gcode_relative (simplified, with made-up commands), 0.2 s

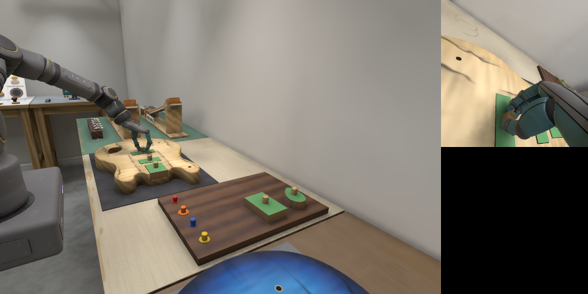R 431 329 62, 3 0 -100, 82 -57 2, 11, tips 13 28 104, 20 52 106, 5 50 105. Base. Camera 230 -580 368, 48 82 -32, 86 -50 2

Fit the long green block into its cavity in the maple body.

G91 G1 X-0.2 Y-0.3 Z7.9 A0.0 B0.0 C0.0 S14.1
M100 (thumb) -0.1 -2.8 0.2
M100 (index) 0.2 1.3 -0.4
M100 (middle) 0.0 2.9 0.1
